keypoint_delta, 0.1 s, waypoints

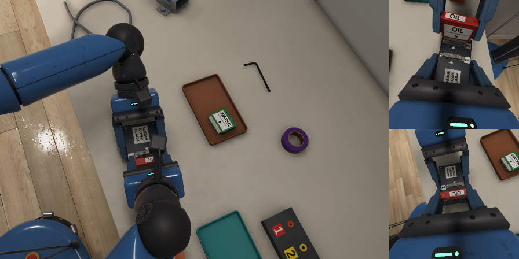R -37 617 199, -15 74 66, 97 0 23, 54. L -55 667 246, 17 69 -70, -97 0 -23, 75. Camera 692, 8 91 40, 100 -9 0

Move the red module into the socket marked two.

R501501500510499504490499498 L499505500512499501492499498
